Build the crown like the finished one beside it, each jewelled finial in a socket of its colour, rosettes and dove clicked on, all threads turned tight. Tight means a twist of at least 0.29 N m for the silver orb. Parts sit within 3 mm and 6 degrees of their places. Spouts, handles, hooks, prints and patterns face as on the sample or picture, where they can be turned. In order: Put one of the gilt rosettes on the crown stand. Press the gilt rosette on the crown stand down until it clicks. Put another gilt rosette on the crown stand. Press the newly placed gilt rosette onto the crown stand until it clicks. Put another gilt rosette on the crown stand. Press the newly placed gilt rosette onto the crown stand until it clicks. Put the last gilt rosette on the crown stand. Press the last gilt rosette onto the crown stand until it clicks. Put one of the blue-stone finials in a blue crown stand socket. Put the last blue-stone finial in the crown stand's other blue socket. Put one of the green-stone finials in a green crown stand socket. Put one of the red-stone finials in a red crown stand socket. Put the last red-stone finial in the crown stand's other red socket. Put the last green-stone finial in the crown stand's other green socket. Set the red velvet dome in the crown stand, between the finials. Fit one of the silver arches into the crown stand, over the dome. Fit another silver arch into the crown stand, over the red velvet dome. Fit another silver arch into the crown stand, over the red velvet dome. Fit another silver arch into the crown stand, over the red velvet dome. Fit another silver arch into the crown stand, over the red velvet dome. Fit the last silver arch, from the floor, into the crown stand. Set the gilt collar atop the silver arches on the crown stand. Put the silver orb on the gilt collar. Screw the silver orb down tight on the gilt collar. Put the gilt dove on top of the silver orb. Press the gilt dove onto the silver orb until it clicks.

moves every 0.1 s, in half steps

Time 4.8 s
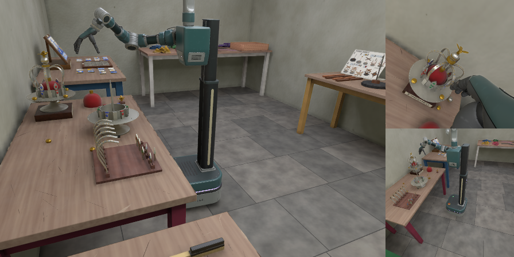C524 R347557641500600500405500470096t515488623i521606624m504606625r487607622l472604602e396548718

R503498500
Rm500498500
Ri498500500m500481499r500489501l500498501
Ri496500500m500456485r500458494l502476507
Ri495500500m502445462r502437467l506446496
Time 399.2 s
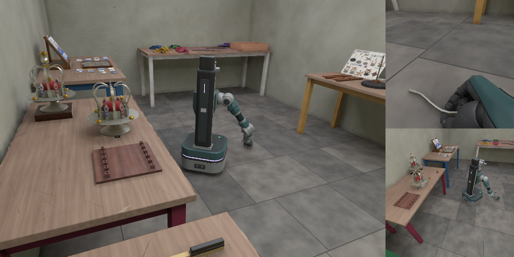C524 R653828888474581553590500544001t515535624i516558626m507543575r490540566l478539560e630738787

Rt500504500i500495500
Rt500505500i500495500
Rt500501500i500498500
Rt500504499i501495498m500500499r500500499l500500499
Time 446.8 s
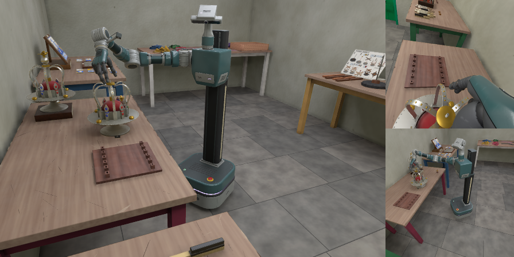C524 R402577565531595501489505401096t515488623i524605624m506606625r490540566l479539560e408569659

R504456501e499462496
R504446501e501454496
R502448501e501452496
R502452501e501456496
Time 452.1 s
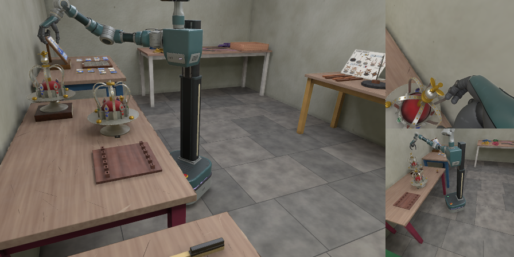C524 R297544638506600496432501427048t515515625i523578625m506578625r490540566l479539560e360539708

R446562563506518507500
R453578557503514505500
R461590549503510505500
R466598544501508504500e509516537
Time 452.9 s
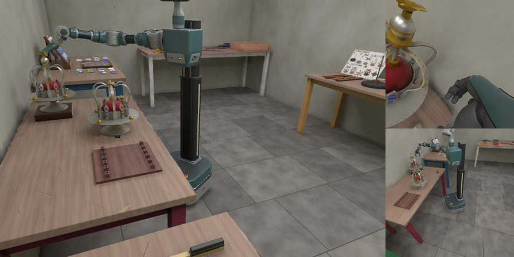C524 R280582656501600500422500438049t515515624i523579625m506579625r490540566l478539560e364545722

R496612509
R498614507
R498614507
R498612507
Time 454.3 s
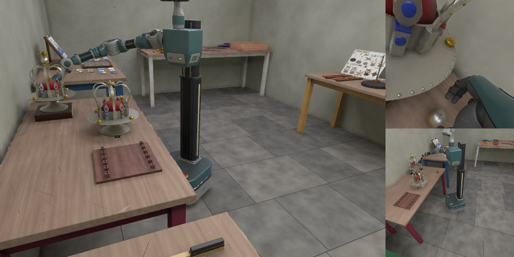C524 R277631659500600499422500438049t515515624i523579625m506579625r490540566l478539560e364559716

R504504501
R502514501502502501500
R500524502
R502532501
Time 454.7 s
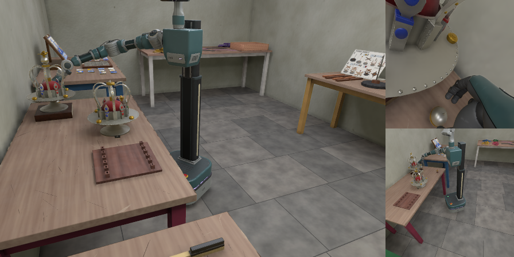C524 R277634660500600500421500439049t515515624i523579625m506579625r490540566l478539560e364560715

R505534503
R505530503
R502520501
R504510499
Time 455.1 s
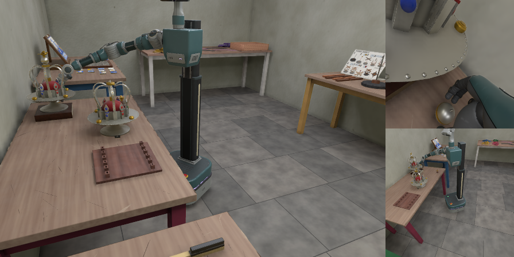C524 R276641660500600500421500439049t515515624i523579625m506579625r490540566l478539560e364564712

hold
R504498499
R504498501
hold
R504496501
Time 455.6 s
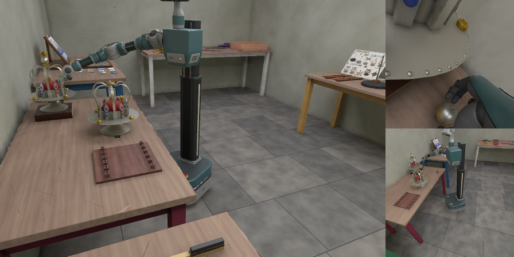C524 R276642660500600500421500439049t515515624i523579625m506579625r490540566l478539560e364565711

hold
hold
R506494499
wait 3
Rt500505500i500495500m500495500
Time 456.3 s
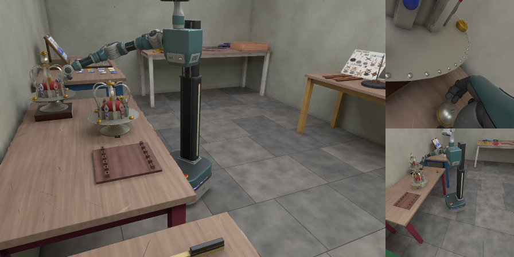C524 R277642660500600501421500439049t515515624i523579625m506579625r490540566l478539560e364564712

hold
Rt500505500i500495500m500495500
Rt500504500i500495500m500495500
Rt500504500i500495500m500495500
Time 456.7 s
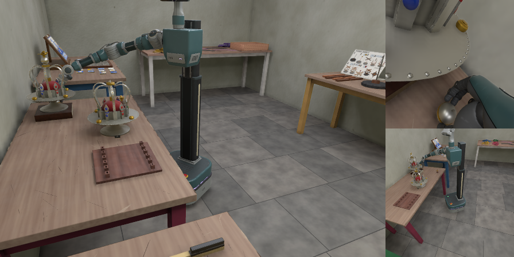C524 R277642660500600500421500439038t515520625i523573625m506573625r490540566l478539560e364564712

Rt500504500i500495500m500495500
Rt499500500i500495500m501500500
Rt500505499i500498499m500498499
R504498501t501514497i499495499m500495498r500500498l501500498
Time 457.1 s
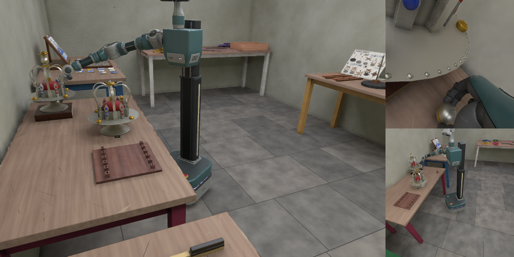C524 R277642660500600500421500439034t515520625i524569626m506570625r490540566l478539560e364564712

Rt502522495i499492498m500491497r500500497
R504494501t502522494i499490498m500490497r500500497l501500497
R504486501t502522494i499488497m500489496r500500497
R504476501r500500497l501500497
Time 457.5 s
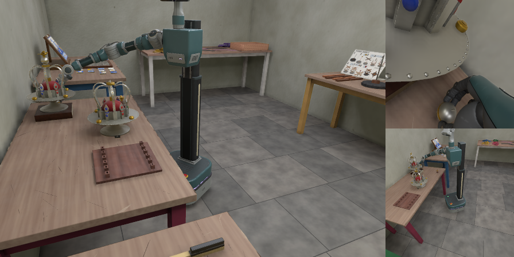C524 R277641660500600501421500439031t515524624i524569625m506570625r490540563l479539557e364564712

R504468501r500500497
R504468499m499489497r500500497l500500498
R504472499r500501497l500500498
R506482499
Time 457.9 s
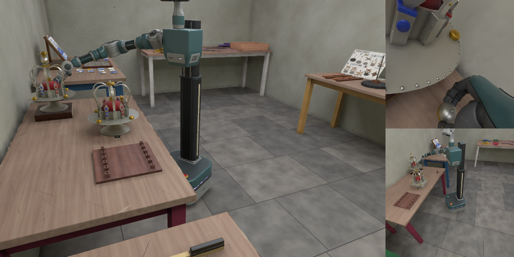C524 R277636660500600501421500439031t515523624i524569625m506569625r490540560l479539554e364561715

R504490501r500501498l500501498
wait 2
Rr499501499l500501499
hold
R504492501
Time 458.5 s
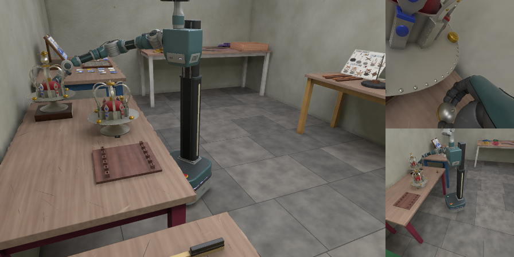C524 R277634660500600501421500439031t515523624i524569625m506569625r490541557l478541551e364560715

R508468500r500502499l500501499
R510436498500498500500e501468518
R512408497
R514392497500498500500
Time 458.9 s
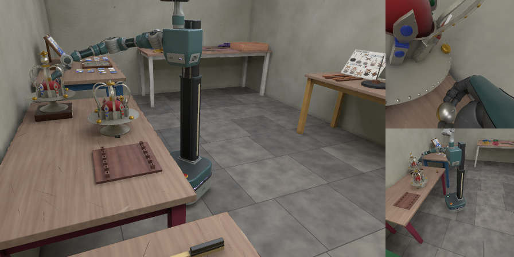C524 R277625660500600501422500438031t515523624i524569625m506569625r490543556l478542551e364554720

R516382496500498498500
R516378496500496498500
R517378496500496500500
R521380495500494500500
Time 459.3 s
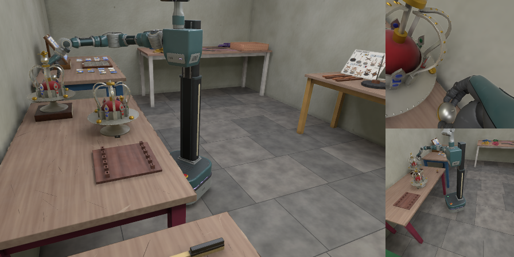C524 R280597659500600501423500436031t515523624i524569625m506569625r490543556l478542551e365547725

R532384490500492500500
R546392486500488500500
R565410479500480500500
R582430473500470498500
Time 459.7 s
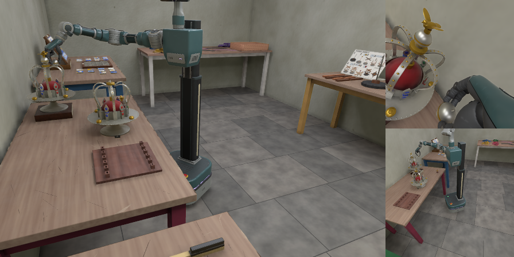C524 R288576656500600501428500431031t515523624i524569625m506569625r490543556l478542551e366543728

R596450465500458498500
R607470459500450498500
R614488455500444498500
R617498450500440498500
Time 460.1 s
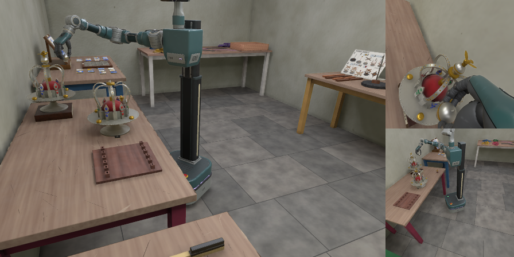C524 R312566647500600501459500409031t515523624i524569625m506569625r490543556l478542551e368541733

R616500446500438498500
R613502443500438498500
R612504437500436498500
R609504433500436498500e479512456
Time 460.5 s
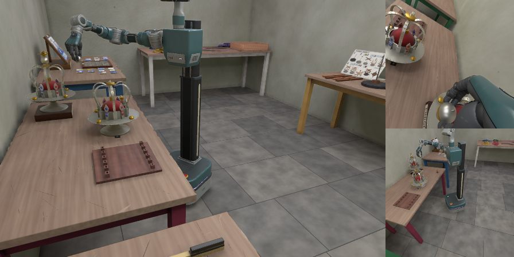C524 R333566637499600501498501400031t515523624i524569625m506569625r490543556l478542551e367543729

R606502428500436498500e475514440
R601500425500438498500e473514424
R597502420500438498500
R594500416500438498500
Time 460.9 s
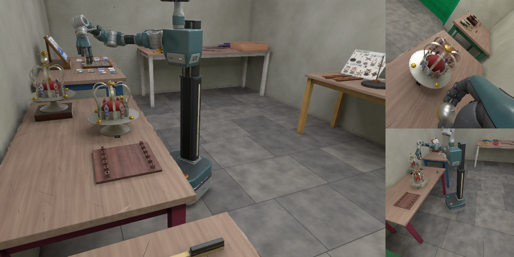C524 R358567619499600500550500414031t515523624i524569625m506569625r490543556l478542551e361546713

R590502415500438498500
R585500413500440498500
R582500409500442500500
R579500406500442500500e515498362
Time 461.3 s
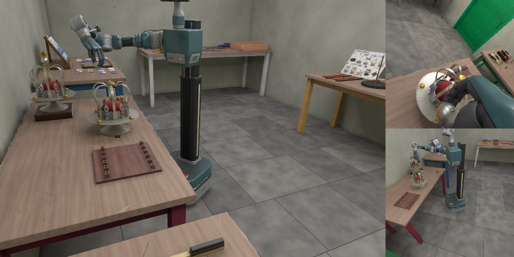C524 R376567600500600500584500445031t515523624i524569625m506569625r490543556l478542551e359550685

R577500404500446500500
R573500405500452500500
R568500411500462500500
R561500416498472500500
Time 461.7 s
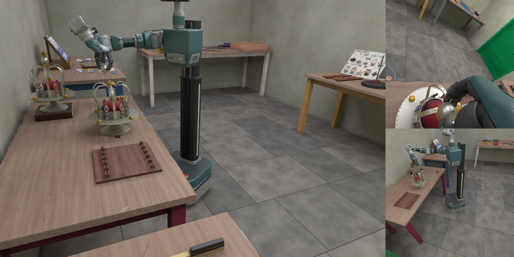C524 R392567579500600501598500479031t515523624i524569625m506569625r490543556l478542551e367548656

R551500432498482500500
R538500447498488500500
R526498465498494500500
R515500480
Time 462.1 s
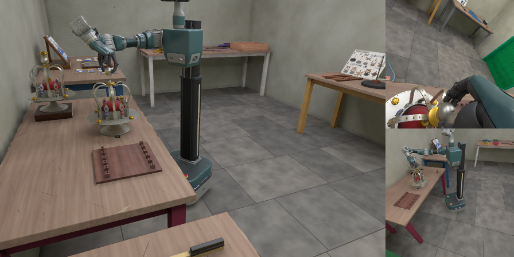C524 R400567567500600500599500489031t515523624i524569625m506569625r490543556l478542551e376546642

R508498492
R504498499500500500500i498488496
hold
hold
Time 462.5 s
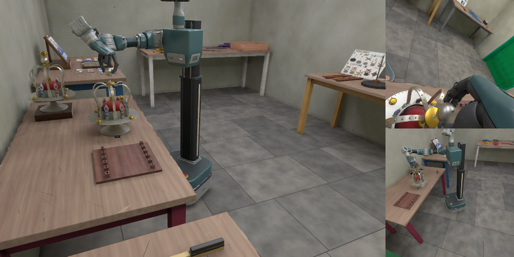C524 R401567565500600500599500489030t515523624i524568625m506569625r490543556l478542551e377546641

hold
hold
R502500501
R503502503
hold
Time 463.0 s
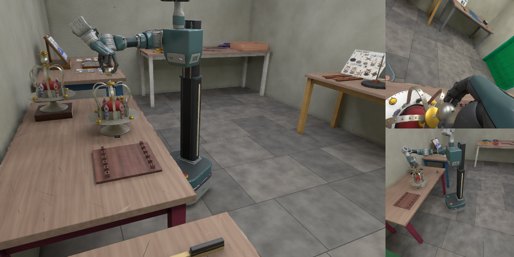C524 R401568566500600500599500489030t515523624i524568625m506569625r490543556l478542551e377546641

R502500501
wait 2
R504500501
R504504501
R504508501
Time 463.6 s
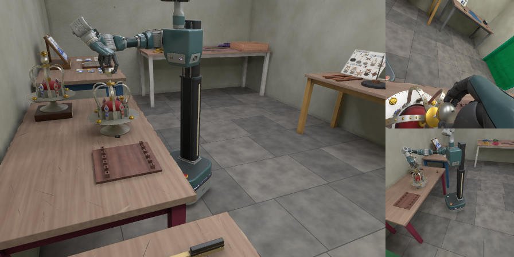C524 R401568566500600500599500489030t515523624i524568625m506569625r490543556l478542551e377546641

R504510501500500502500
R504508501e499498504
R504508501
R504506501498500500500
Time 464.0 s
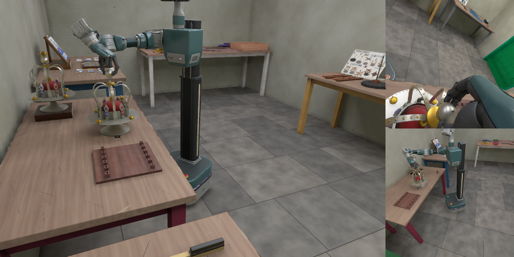C524 R401570566500600500599500489030t515523624i524568625m506569625r490543556l478542551e376546642

R504510501
R504508501
R504506501
R504504501
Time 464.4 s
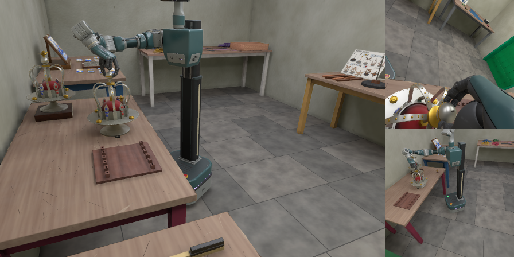C524 R401572566500600500599500489030t515523624i524568625m506569625r490543556l478542551e376548642

R502504501
R502504501
R504498501
R504494501
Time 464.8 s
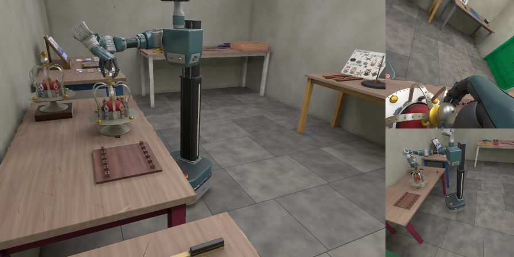C524 R401573566500600500599500489031t515523624i524568625m506569625r490543556l478542551e376548642

hold
hold
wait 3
R505500503500498502500
R505502505
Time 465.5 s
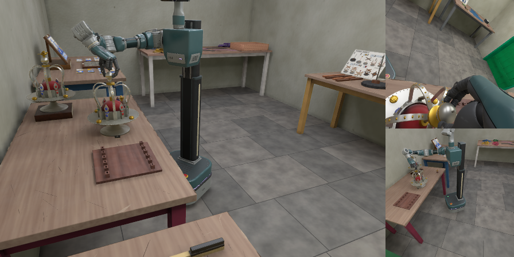C524 R401573566499600500599501490031t515523624i524568625m506569625r490543556l478542551e376548642

R502502501
hold
R502500500
R503500497
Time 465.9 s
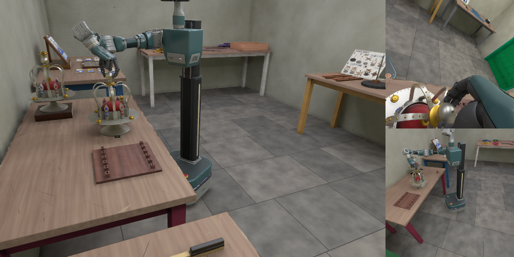C524 R401573566499600500600501490031t515523624i524568625m506569625r490543556l478542551e376548642

hold
R506498500
R507498502
R505498505
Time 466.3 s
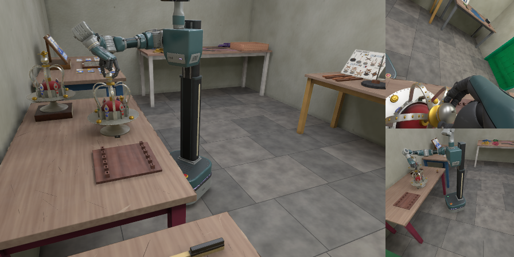C524 R402573565499600500600501490031t516522624i524568625m506568625r490543556l478542551e376548642

hold
R503500503
R502502501
R502502500
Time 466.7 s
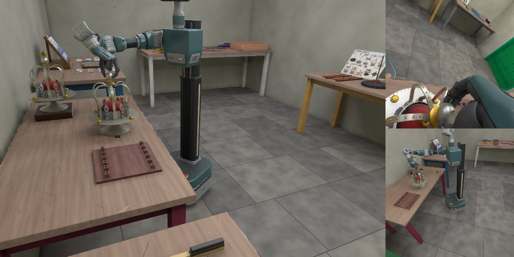C524 R401573566499600500600501490031t516523624i524568625m506568625r490543556l478542551e376548642

R504504499t501523494i498489498m501491497
R504506501
R504506501
R504506499
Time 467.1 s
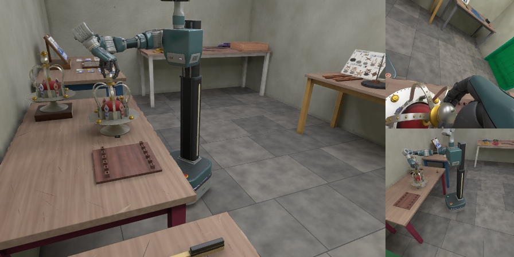C524 R401574566499600500600501490031t516522624i523568625m507569625r490543556l478542551e376549642

hold
R502500500
hold
R504500501
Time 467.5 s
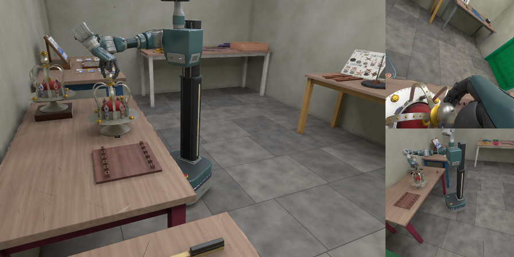C524 R401574566499600500600501490031t516522624i523568626m507569625r490543556l478542551e376549642

hold
hold
hold
R504500499500518500500
R504500499500540500500
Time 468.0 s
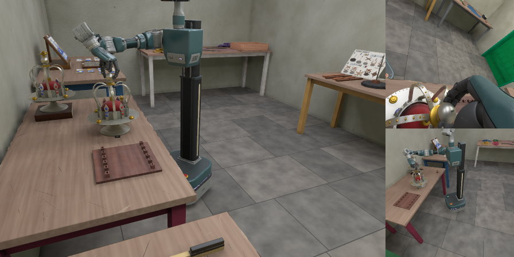C524 R402574566499600500598502481031t515522625i523568626m507569625r490543556l478542551e375549643

R504502499500562500500
R504502499500578500500
R502502500498586500500e465504565
R502502500498588500500
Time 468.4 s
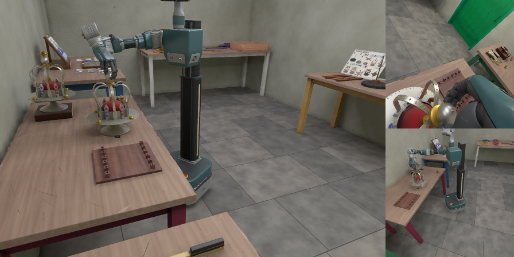C524 R402574566498600501572502430031t515522624i523568626m507569625r490543556l478542551e369551655

R502502500500586498500
R502502500500586498500
R502502500500588500500
R502502500500588500500
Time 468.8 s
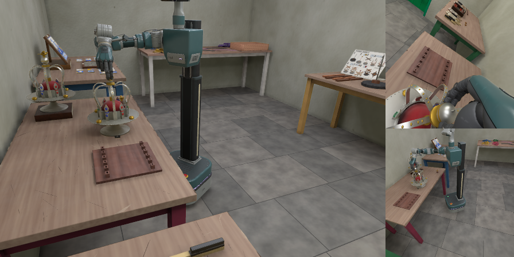C524 R401574565500600502523502403031t514523624i523568626m507569625r490543556l478542551e365549661

R502502500500588500500
R502502501500588502500t504523494
R502502501500588502500e517482461
R502502501500588502500
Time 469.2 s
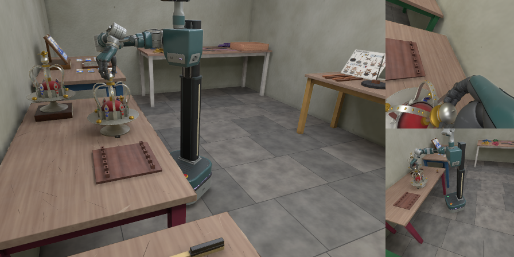C524 R401575565501600501451502413031t513523624i523568626m507569625r490543556l478542551e367546656

R502502501500588502500t506522494
R502502501500584502500e536488439
R502502501500570502500e528474454
R502502501500550502500
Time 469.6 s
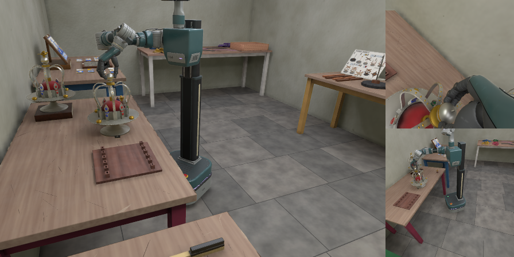C524 R401575565501600500415501448031t514523624i523568626m507569625r490543556l478542551e373542645

R502502501502528501500
R502502501502510500500
Re500478500
Re497478505
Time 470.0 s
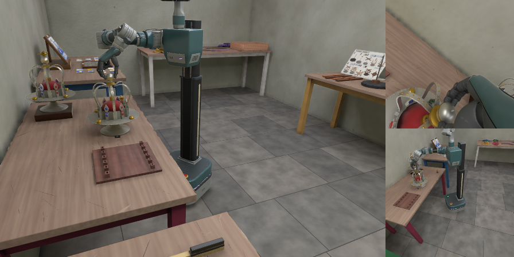C524 R401575565501600500409501459031t515523624i523568626m507569625r490543556l478542551e375540643

hold
hold
Rt503517496i499491497m499492497
R504502501502498500500t501506499i500497499m500497499e499492502
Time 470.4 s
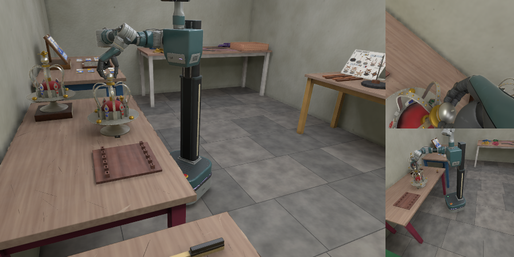C524 R401575565501600500409501458031t515523624i523569625m507569625r490543556l478542551e375538643

R504502501502496500500t500499500i500501500m500501500e496484507
R502502501500490500500i500501500e494484510
R502500501502474500500t500498500i500502500m500502500e485494522
R502498501503456497500t500498500i500502500m500502500
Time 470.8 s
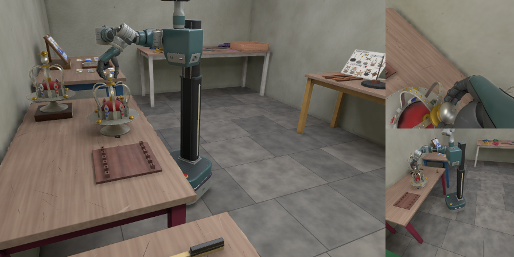C524 R401575565502600502416503446036t515520624i523571626m507572625r490543556l478542551e373535646

R502498500505432495500t500495500i500506500m500505500r500499501l500499501
R502498500506410492500t500496500i500505500m500504500r500499502
R502498500509400494500t500498500i500503500r500498506l501498505
R504498499509400496500r500499504l501499504
